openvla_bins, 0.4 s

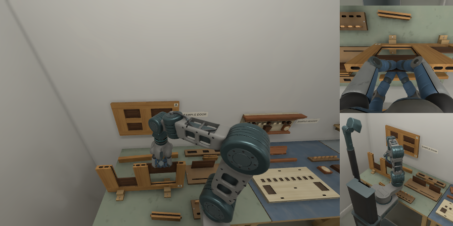R -39 262 590, 0 86 52, -75 -34 57, 6, tips 0 -12 156, 12 0 156, 0 13 156, -13 0 156. Base. Camera 785, 0 -86 -52

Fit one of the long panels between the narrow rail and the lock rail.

128 181 161 128 128 128 0 128 128 128 128 128 128 128 128 128 128 128 128 128 128 128
